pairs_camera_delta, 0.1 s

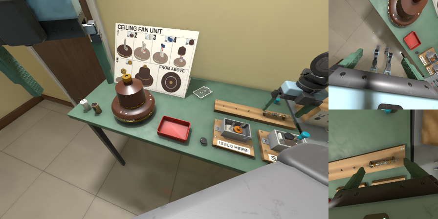R 478 5 500, 0 66 75, 95 24 -22, 110. L -162 -50 218, 0 66 75, 95 -23 20, 110. Base. Camera 441, 0 -66 -75

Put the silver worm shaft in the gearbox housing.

R: position x=-1 y=+2 z=+3 rotation rx=+0.0 ry=+0.0 rz=-0.1 | L: position x=+0 y=+0 z=+0 | base forward=+0 left=+0 turn_left=+0.0
